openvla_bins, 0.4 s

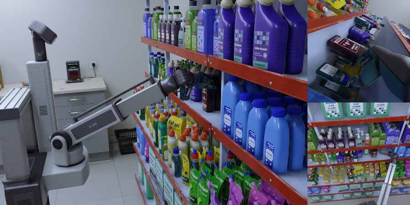R 284 -82 1534, 93 20 30, -25 -26 93, 52, tips 15 12 122, 21 79 123, 4 79 123, -12 80 120, -28 82 106. Base. Camera 832, -4 -96 -27

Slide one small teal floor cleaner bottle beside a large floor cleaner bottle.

179 131 133 128 138 137 117 128 134 127 128 124 128 128 126 128 128 127 128 128 128 128 128 128 128
